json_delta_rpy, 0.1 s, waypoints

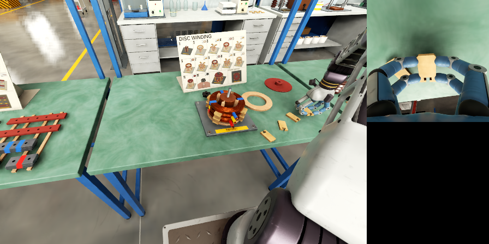R 733 -519 870, 0 -1 -100, -16 -99 1, 27, tips 19 -23 129, 18 19 129, -18 20 130, -18 -22 130. Base. Camera 294 176 1374, 68 -12 -72, -17 -99 0

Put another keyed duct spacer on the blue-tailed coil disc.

{"arm": {"position": {"x": 25.1, "y": 79.2, "z": 28.7}, "rotation": {"roll": 0.1, "pitch": 0.2, "yaw": -7.1}, "grip": 0.09, "thumb": {"thumb_x": -0.1, "thumb_y": 7.6, "thumb_z": -3.6}, "index": {"index_x": 0.0, "index_y": -14.1, "index_z": -7.1}, "middle": {"middle_x": 0.0, "middle_y": -15.3, "middle_z": -7.8}, "ring": {"ring_x": 0.0, "ring_y": 16.5, "ring_z": -8.0}}, "base": {"forward": 0.0, "left": 0.1, "turn_left": 0.0}}
